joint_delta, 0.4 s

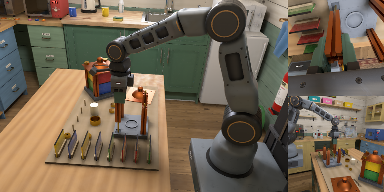R joints 20 14 105 0 61 -20, 457 -142 188, 0 0 -100, 0 -100 0, 21. Torso joints 512. Base. Camera 363 598 649, 1 -86 -52, -100 -4 5

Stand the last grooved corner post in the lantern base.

R500539538501423499479 B500500500
